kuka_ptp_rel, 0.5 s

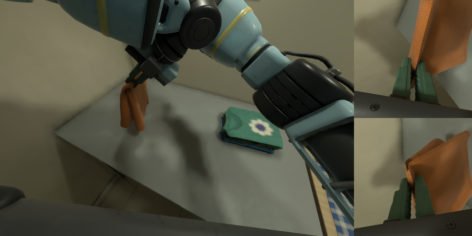R joints 124 -7 -64 41 108 -75 -135, 608 165 1076, -6 75 -66, 3 -66 -75, 8. L joints 161 7 -119 91 109 -116 66, 485 158 1077, 5 75 -66, 4 -66 -75, 8. Torso joints 355. Base. Head 6 49. Camera 209 8 1253, 66 7 -75, 10 -99 0

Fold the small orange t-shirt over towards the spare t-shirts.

R: PTP_REL {A1 -0.01, A2 0.04, A3 0.00, A4 0.10, A5 -0.01, A6 0.01, A7 0.05}
SET_base({forward 5.2, left -21.9, turn_left -2.40})
